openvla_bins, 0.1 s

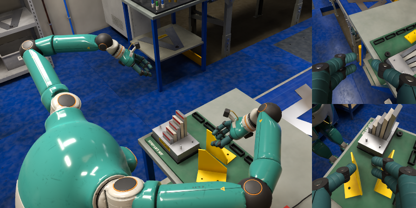R 219 126 1158, -57 41 71, 40 -62 67, 26, tips 0 -22 145, 12 21 147, -12 21 147. L -34 -145 1409, 76 46 46, 8 64 -77, 25, tips 0 22 145, 12 -21 147, -12 -21 146. Base. Camera 1038, -8 -76 -64

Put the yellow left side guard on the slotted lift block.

133 134 123 127 120 123 53 128 128 128 128 128 128 128 128 128 128 128 128 128 128 128 53 128 128 128 128 128 128 128 128 128 128 128 128
